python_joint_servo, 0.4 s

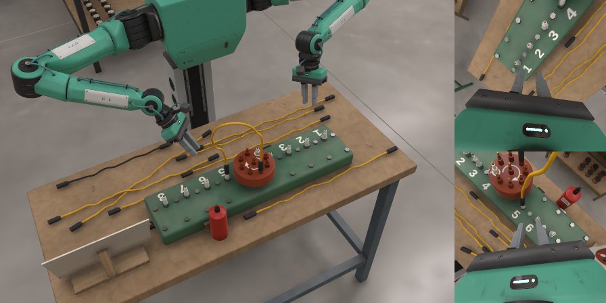R joints 107 70 -120 133 64 -42 18, 505 -228 203, 47 39 -79, 78 -60 17, 25. L joints 105 58 -109 130 77 -70 12, 496 220 214, 29 -9 -95, -86 -47 -21, 25. Torso joints 724. Base. Camera 1542 -560 1320, -63 27 -72, 44 90 -5
right.servo_j([1.868, 1.215, -2.090, 2.325, 1.117, -0.740, 0.317])
right.gripper.move(0.025)
left.servo_j([1.835, 1.005, -1.909, 2.269, 1.343, -1.215, 0.213])
left.gripper.move(0.025)
torso.move(0.724)
base.move(0.000, 0.000, 0.000)

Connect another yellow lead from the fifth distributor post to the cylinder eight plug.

right.servo_j([1.993, 1.180, -2.089, 2.207, 1.495, -0.938, -0.120])
left.servo_j([1.906, 1.101, -1.971, 2.125, 1.455, -1.450, -0.255])
torso.move(0.725)
